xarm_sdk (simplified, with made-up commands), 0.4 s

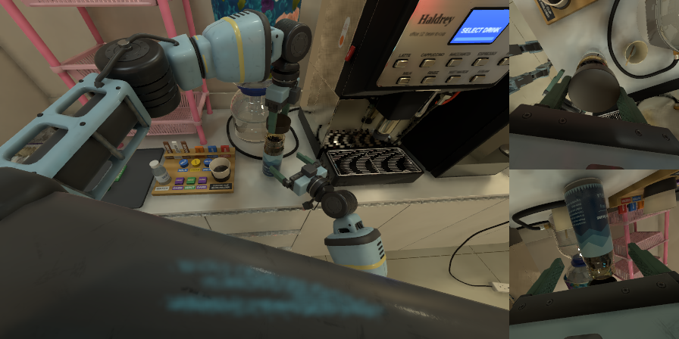R 498 14 118, 67 73 -13, -74 67 1, 110. L 548 64 237, 0 2 -100, 95 -30 -1, 75. Base. Head 15 49. Camera 83 20 541, 64 17 -75, 25 -97 0
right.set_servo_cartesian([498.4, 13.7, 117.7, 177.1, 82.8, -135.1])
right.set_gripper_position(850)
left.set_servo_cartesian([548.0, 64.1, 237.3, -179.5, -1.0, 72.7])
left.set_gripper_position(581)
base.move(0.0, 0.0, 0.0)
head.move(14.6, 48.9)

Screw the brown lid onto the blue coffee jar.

right.set_servo_cartesian([498.7, 12.7, 118.6, 177.5, 82.8, -134.7])
left.set_servo_cartesian([548.3, 63.1, 235.4, -179.5, -1.0, 72.7])
left.set_gripper_position(524)
base.move(-0.1, 0.1, 0.0)
head.move(14.7, 48.8)
